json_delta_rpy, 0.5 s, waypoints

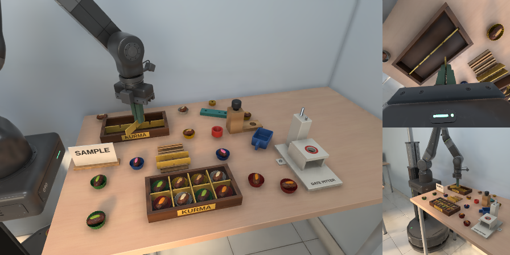R 424 111 878, 0 -1 -100, 81 -58 0, 2. Base. Camera 475 -540 1286, 15 80 -58, 98 -20 -2

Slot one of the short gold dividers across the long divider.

{"arm": {"position": {"x": -57.3, "y": 56.7, "z": -0.6}, "rotation": {"roll": 0.3, "pitch": 0.0, "yaw": 28.7}, "grip": 0.00}, "base": {"forward": 0.1, "left": 0.0, "turn_left": 0.0}}
